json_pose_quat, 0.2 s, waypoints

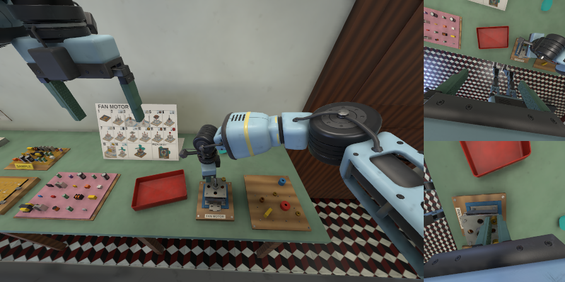R 474 30 110, 0 0 -100, 99 17 0, 14. L 377 212 463, 0 0 -100, 0 -100 0, 110. Base. Head 2 42. Camera 145 3 607, 74 3 -67, 3 -100 0
{"right": {"position": [0.474, 0.030, 0.110], "rotation": [0.002, -0.645, -0.764, 0.000], "gripper": 0.014}, "left": {"position": [0.377, 0.212, 0.463], "rotation": [0.001, 1.000, 0.001, -0.001], "gripper": 0.110}, "base": [0.000, 0.000, 0.000], "head": [0.034, 0.734]}

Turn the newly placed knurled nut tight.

{"right": {"rotation": [0.002, -0.713, -0.702, 0.000], "gripper": 0.009}}
